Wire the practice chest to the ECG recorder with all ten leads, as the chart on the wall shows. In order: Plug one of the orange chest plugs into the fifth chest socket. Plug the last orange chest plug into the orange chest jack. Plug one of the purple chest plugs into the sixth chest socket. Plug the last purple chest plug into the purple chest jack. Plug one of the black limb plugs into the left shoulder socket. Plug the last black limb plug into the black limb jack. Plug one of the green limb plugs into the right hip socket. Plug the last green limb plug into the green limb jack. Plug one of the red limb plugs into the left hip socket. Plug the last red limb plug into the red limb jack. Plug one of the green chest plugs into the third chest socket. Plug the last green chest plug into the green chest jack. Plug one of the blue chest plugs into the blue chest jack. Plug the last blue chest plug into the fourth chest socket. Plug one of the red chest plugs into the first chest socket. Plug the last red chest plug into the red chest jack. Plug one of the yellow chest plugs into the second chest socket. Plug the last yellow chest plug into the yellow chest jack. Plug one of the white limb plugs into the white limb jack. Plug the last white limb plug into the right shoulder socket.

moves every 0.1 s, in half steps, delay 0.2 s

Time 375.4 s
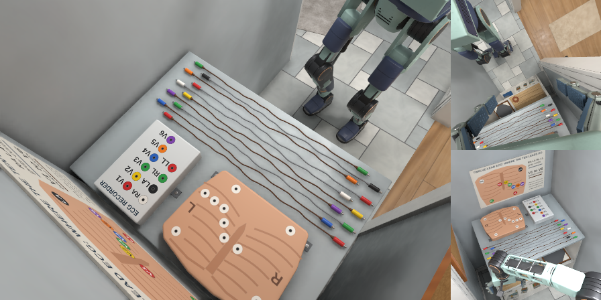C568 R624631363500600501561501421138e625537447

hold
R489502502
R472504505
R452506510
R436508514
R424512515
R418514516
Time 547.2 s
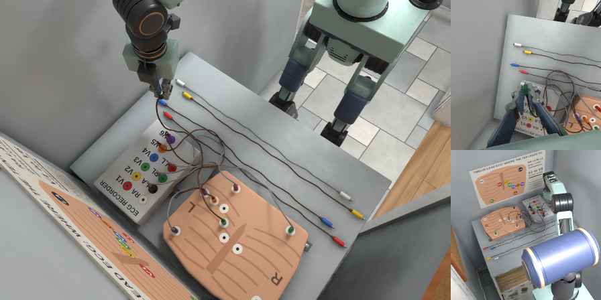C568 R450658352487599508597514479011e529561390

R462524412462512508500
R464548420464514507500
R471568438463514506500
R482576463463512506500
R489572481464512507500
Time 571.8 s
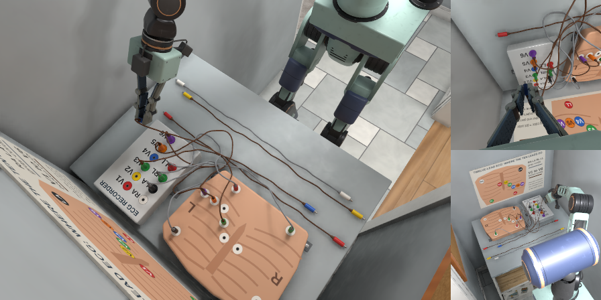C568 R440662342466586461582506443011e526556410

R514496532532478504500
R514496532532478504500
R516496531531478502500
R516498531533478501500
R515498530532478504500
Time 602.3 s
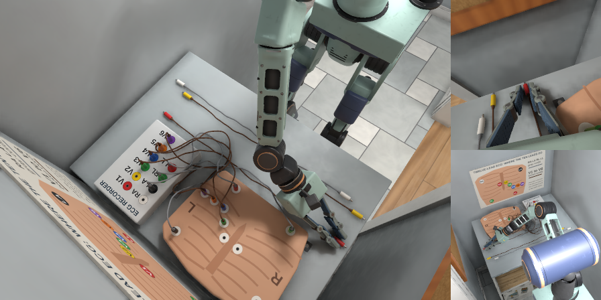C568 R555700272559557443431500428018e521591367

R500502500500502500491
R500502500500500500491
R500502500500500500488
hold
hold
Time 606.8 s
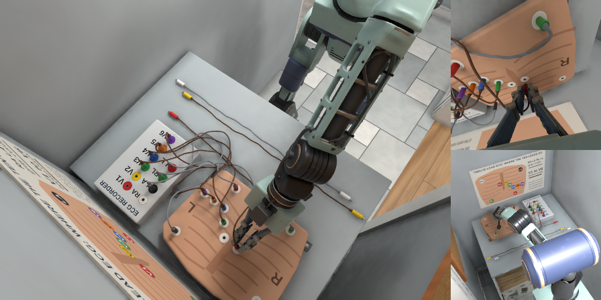C568 R497683268457582463565500424010e566572353

hold
hold
R500506500
R500510500
R500512500
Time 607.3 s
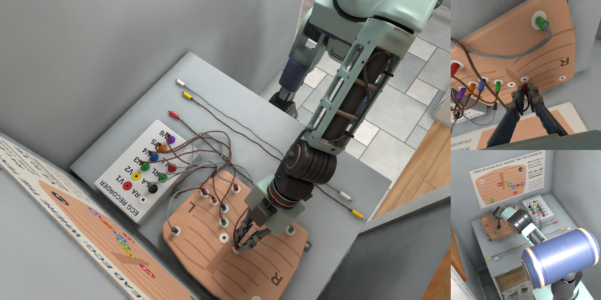C568 R497683268457582463565500424010e565572353

R502512499
R502514499
R501516504
R503520503
R503522503
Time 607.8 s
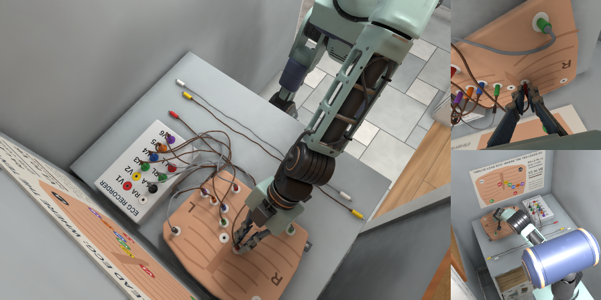C568 R497685267457582462565500424010e566574351

R503526503
R503528503
hold
hold
R503512503
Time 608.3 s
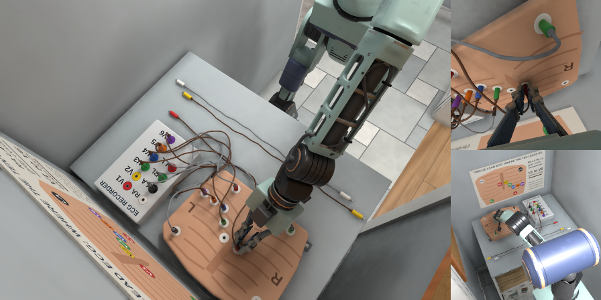C568 R497688267456581462565500424010e567576350

R500508503
R498502501
R498498501
hold
hold
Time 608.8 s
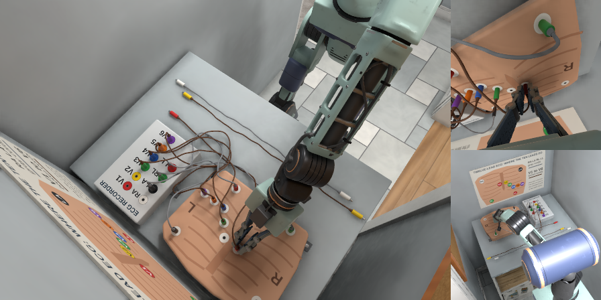C568 R497688267456582462565500424010e566575351

R500498500500500500510
R501498502500500500507
hold
R500500500
R504494502
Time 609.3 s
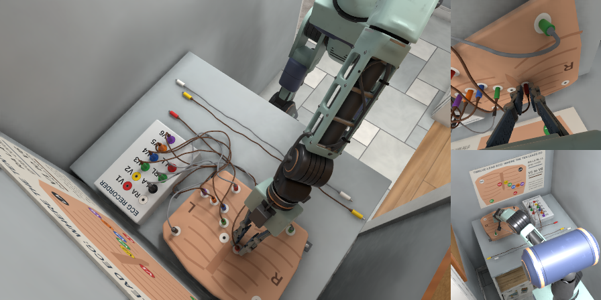C568 R497687268457582463565500424018e565575351

R509482508
R519466516
R525454520503498500500
R528446524507494502500
R525444526514490501500
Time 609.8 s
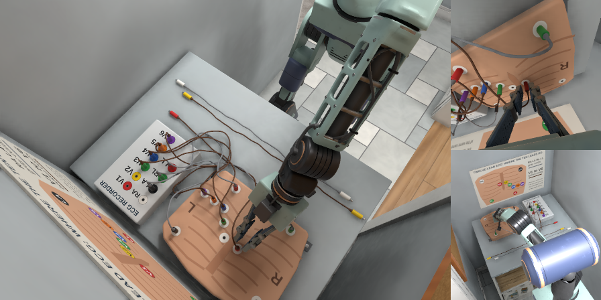C568 R500682270457582462566500424018e567571353

R522446532520486502500
R515448537525480502500
R506454544528478502500
R492464552528478502500
R481476558530476501500
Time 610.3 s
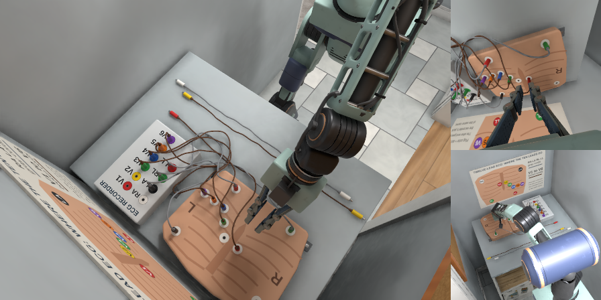C568 R506667279460587471575513435018e569559363

R474486559531476502500
R470494557530478501500
R467498557530478501500
R464500554528478502500
R464500554529478504500
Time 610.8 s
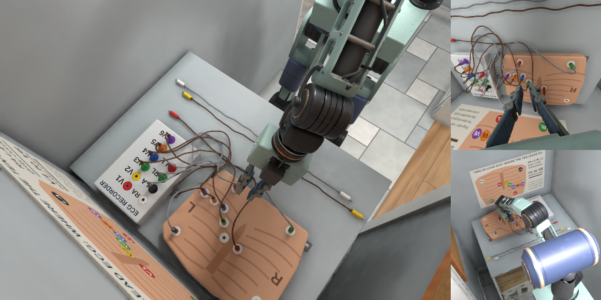C568 R500662294463592487586529459018e563555371

R464502554529478504500
R463502555528476502500
R464502557528476502500
R466500555529478504500
R469502553529478504500
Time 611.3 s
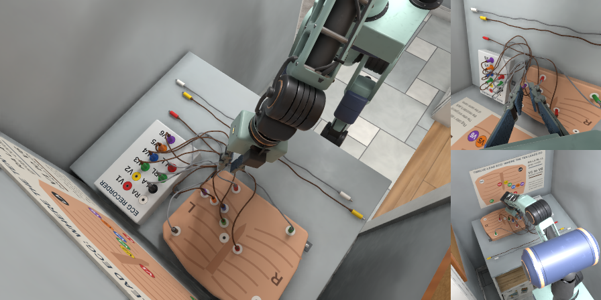C568 R491662308462593502591538485018e558555372

R466502553528478502500
R464502554528478502500
R464502554529478504500
R467502554529476504500
R467502554528478502500
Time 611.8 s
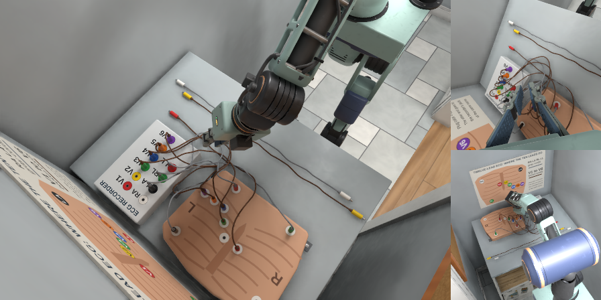C568 R481663324457588520590539519018e555556373

R467502554529478504500
R467506551529476504500
R468512548528476502500
R468520551528478502500
R469530544529478504500
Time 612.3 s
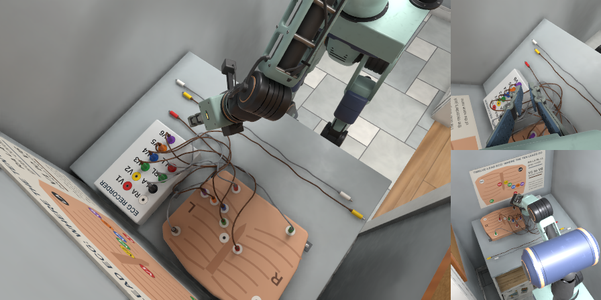C568 R473663338450581531583533545018e553557372

R476542536529478504500
R478552529529476504500
R483558523527476504500
R486562514527476504500
R492564506528478502500
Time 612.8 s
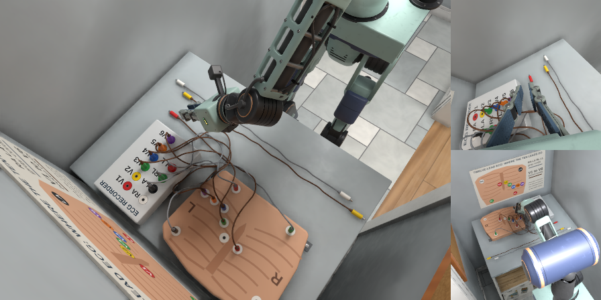C568 R465674350440568541568517571018e551563367

R494558505525480502500
R496546501520484502500
R498526501511490501500
R500510500
hold
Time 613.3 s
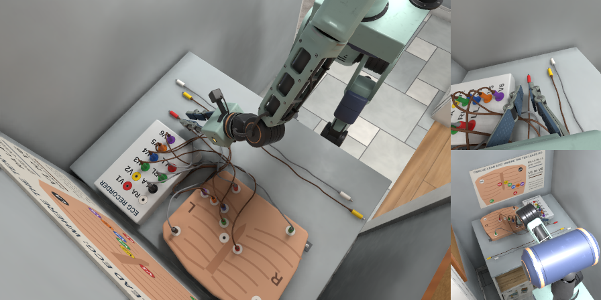C568 R462689351431558544554500584018e550577355

R500500500
hold
R492504506500502500500
R480508517500504500500
R473514523500508500500
R470514526500508500500
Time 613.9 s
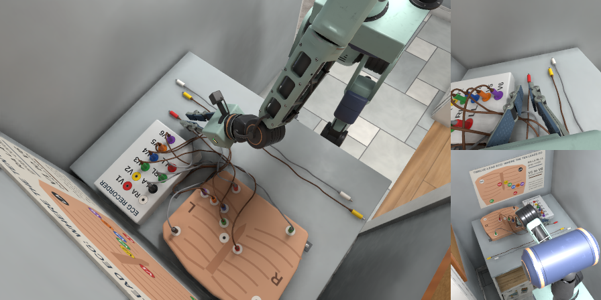C568 R462690352431557544553500585018e550578354

R471516525500508500500
R471518525500508500500
R474522522500508500500
R479522518498508501500
R485522513498506501500
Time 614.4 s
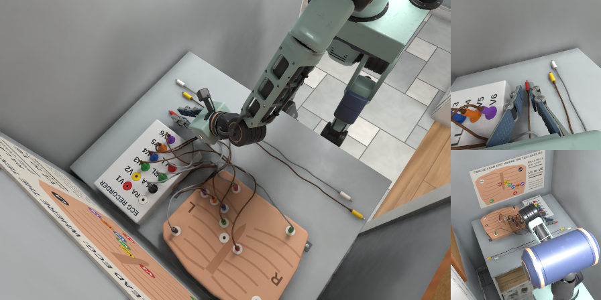C568 R454694358434557549560499580018e543583354

R492518506500502500500
R497512503
hold
hold
R499504498500500500483
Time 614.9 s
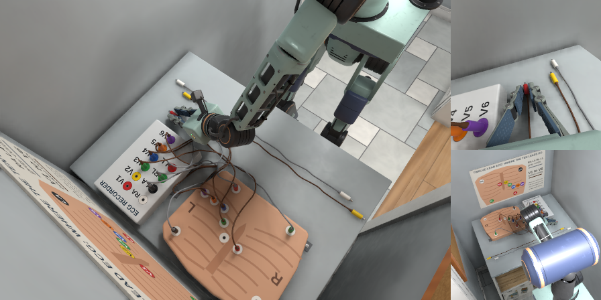C568 R451699361436557552563500578018e539588354

hold
R499504498
hold
hold
hold
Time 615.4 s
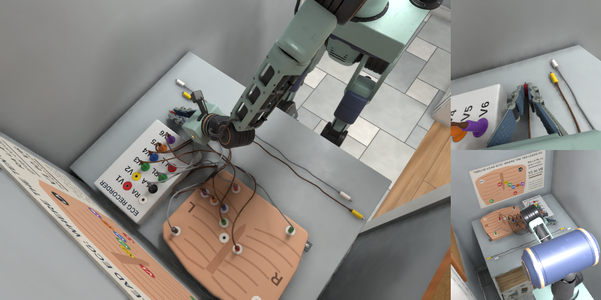C568 R451699361436557552563500577011e539589354

R497494497497500500500
R496480493496500498500
R495460491493504498500
R494446487487510498500
R491438487480514496500
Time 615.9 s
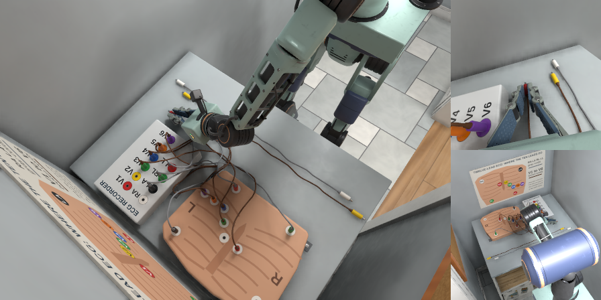C568 R450697361437558551563501578011e539587355

R490434485474518494500
R490436485468520493500
R489438483468520493500
R486438480469520495500
R485442476469520495500
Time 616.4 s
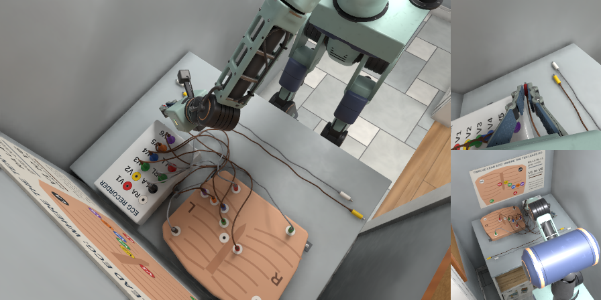C568 R448682357445569547572511568011e537573366

R484446472468522493500
R483450467468522493500
R480456464468520493500
R479462457468520493500
R477470454468520493500
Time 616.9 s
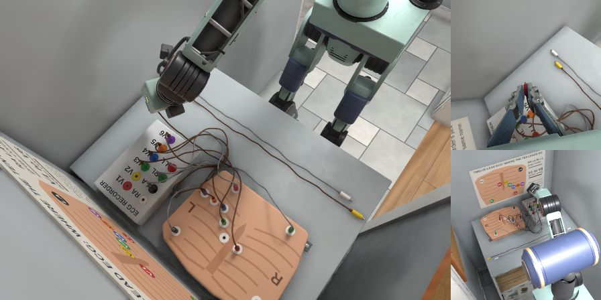C568 R445667351457584534585524547011e533565377

R476478450469520495500
R474488448469520495500
R476494447466520494500
R474500448466520494500
R476500447466520494500
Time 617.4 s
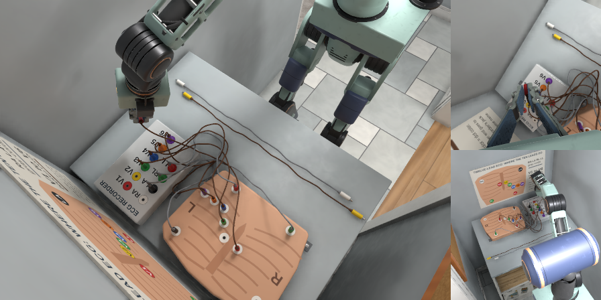C568 R438658337468594513594529519010e527569381

R476504447468520493500
R476504447468520493500
R477512449468520496500
R477522451468522496500
R479534457466522494500
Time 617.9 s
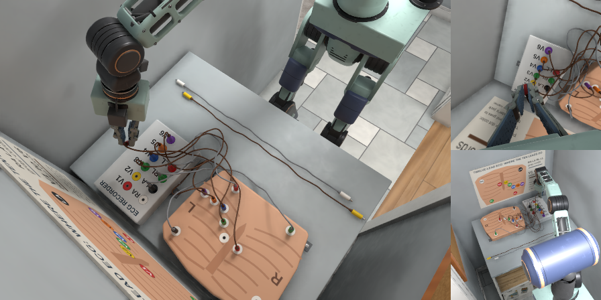C568 R432659323475596489597525492010e519577382

R482544463466520494500
R485554473466520494500
R489558481466520494500
R491556487469518495500
R494550490475516495500
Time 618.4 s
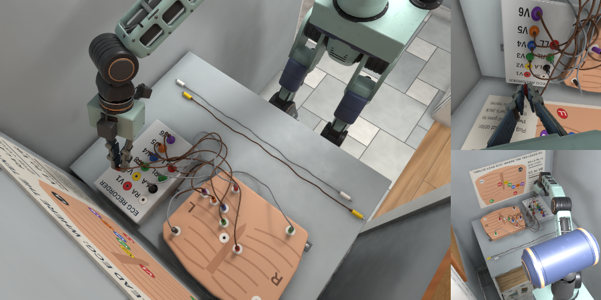C568 R426669311475590466593513466010e513583385

R496542493480514496500
R499532496487510498500
R499516498493504498500
R499508498497502500500
R500502500
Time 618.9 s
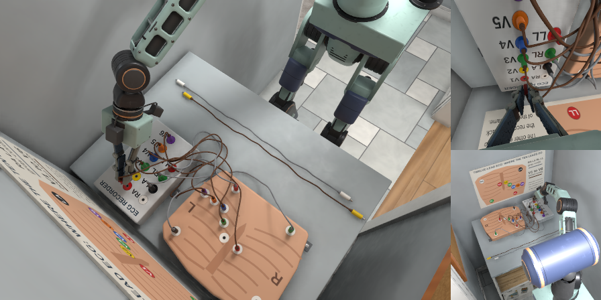C568 R425682308472583451588501452010e508587391

hold
hold
hold
R500506500
R498510501
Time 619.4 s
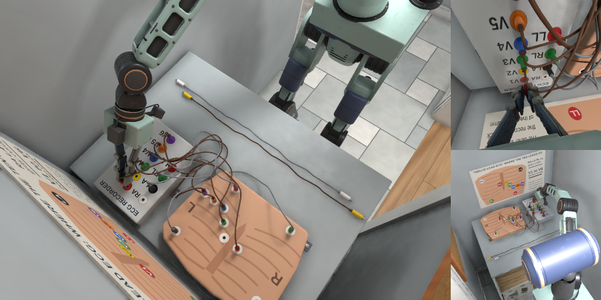C568 R425682308472582450587500451010e507587392

R498512501
R498512501
R500514500
R501516502
R501520502
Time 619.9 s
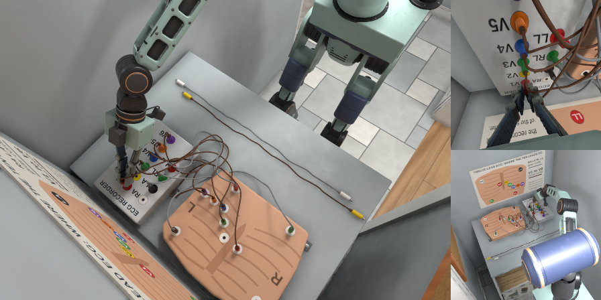C568 R425685309472582450587500451010e507588392

R501524502
R503526503
R503528503
hold
hold
